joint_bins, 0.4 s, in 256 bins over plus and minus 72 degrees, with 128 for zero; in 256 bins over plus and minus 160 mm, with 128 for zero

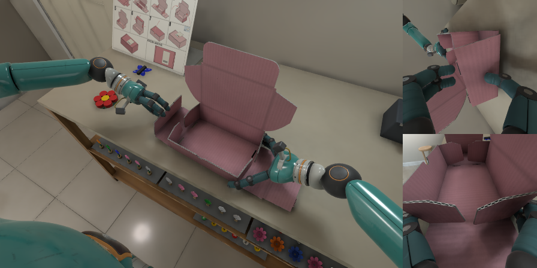R joints 72 72 -62 100 140 -37 10, 513 -105 785, 10 87 -48, 99 -11 -1, 126, tips 0 -94 132, 12 90 136, -12 86 139. L joints 69 79 -54 97 146 -50 -102, 515 164 832, 5 -88 -47, 28 46 -84, 47, tips 0 33 130, 12 -32 131, -12 -32 131. Torso joints 374. Base. Camera 206 -155 1320, 49 31 -81, 48 -87 -4

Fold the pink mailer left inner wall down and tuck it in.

128 128 128 128 128 128 128 255 128 129 129 128 127 129 128 126 129 151 130 113 139 105 132 169 95 128 128 129 128 128 128 128 128 128 128 128 128 128
